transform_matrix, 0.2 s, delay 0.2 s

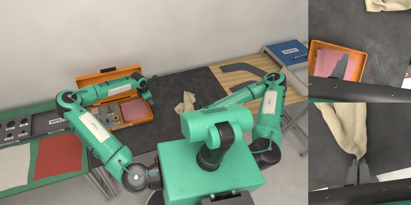R 428 -147 43, 25 1 -97, 3 -100 0, 2. L 583 120 180, 7 -30 -95, -98 -21 0, 46. Base. Camera -169 224 1142, 60 -10 -79, -17 -98 0
right matrix: 0.967 0.026 0.255 0.428 0.025 -1.000 0.007 -0.147 0.255 0.000 -0.967 0.043; gripper: 0.002
left matrix: 0.201 -0.977 0.066 0.583 -0.931 -0.211 -0.298 0.120 0.305 -0.002 -0.952 0.180; gripper: 0.046
base: 0.000 0.000 0.000

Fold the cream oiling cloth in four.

right matrix: 0.967 0.027 0.255 0.428 0.026 -1.000 0.008 -0.146 0.255 -0.001 -0.967 0.043; gripper: 0.000
left matrix: -0.040 -0.999 0.022 0.584 -0.971 0.034 -0.237 0.097 0.236 -0.031 -0.971 0.167
